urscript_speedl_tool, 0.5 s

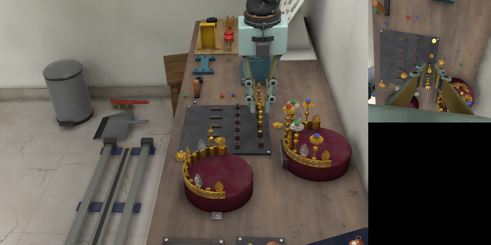R 160 640 992, 0 100 0, 99 0 -11, 25. Camera 730, -5 57 82, 100 8 0

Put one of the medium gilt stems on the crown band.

speedl(in_tool([0.000, 0.001, 0.001, 0.00, 0.00, 0.00]), a=5)
rq_move(255)
